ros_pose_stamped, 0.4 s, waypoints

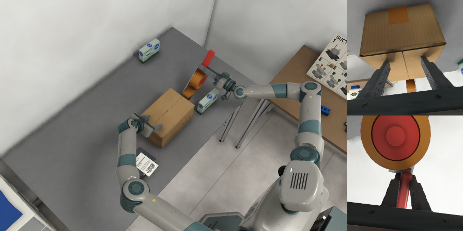R 756 -500 236, 100 0 1, 0 87 50, 22. L 746 -98 149, 0 -71 -70, 100 0 0, 73. Base. Camera 244 536 1574, 27 -44 -86, -77 -64 8
right_pose: {position: {x: 0.7564, y: -0.5003, z: 0.2365}, orientation: {x: 0.183, y: 0.680, z: 0.184, w: 0.686}}
right_gripper: {position: 0.0219}
left_pose: {position: {x: 0.7465, y: -0.0983, z: 0.1495}, orientation: {x: 0.651, y: 0.654, z: -0.272, w: 0.273}}
left_gripper: {position: 0.0732}
base: {forward: 0.0000, left: 0.0000, turn_left: 0.000}

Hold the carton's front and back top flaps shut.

right_pose: {position: {x: 0.7568, y: -0.4936, z: 0.2263}, orientation: {x: 0.189, y: 0.679, z: 0.188, w: 0.685}}
right_gripper: {position: 0.0000}
left_pose: {position: {x: 0.7448, y: -0.0982, z: 0.1442}, orientation: {x: 0.655, y: 0.653, z: -0.269, w: 0.269}}
left_gripper: {position: 0.0737}
base: {forward: 0.0006, left: 0.0002, turn_left: 0.000}
